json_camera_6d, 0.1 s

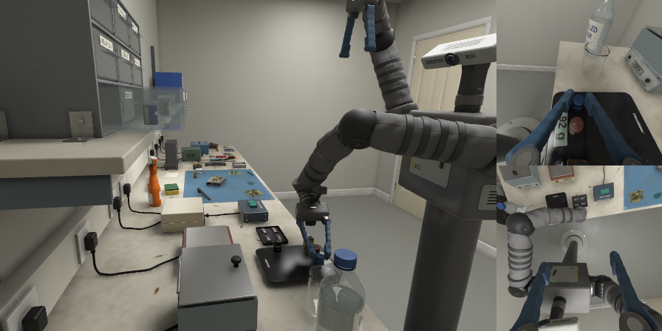R 332 -351 864, -2 97 24, -20 -24 95, 124. L 203 248 796, 1 73 -69, -100 -1 -3, 23. Camera 485, 2 -97 -24
{"right": {"position": [0.332, -0.351, 0.864], "rotation": [-0.979, 0.030, -0.202, -0.203, -0.236, 0.950], "gripper": 0.124}, "left": {"position": [0.203, 0.248, 0.796], "rotation": [0.029, -0.688, -0.725, -1.000, -0.013, -0.027], "gripper": 0.023}}

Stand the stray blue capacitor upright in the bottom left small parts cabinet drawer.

{"right": {"position": [0.332, -0.351, 0.864], "rotation": [-0.979, 0.030, -0.202, -0.203, -0.236, 0.950], "gripper": 0.124}, "left": {"position": [0.203, 0.218, 0.789], "rotation": [0.030, -0.688, -0.725, -1.000, -0.014, -0.028], "gripper": 0.016}}
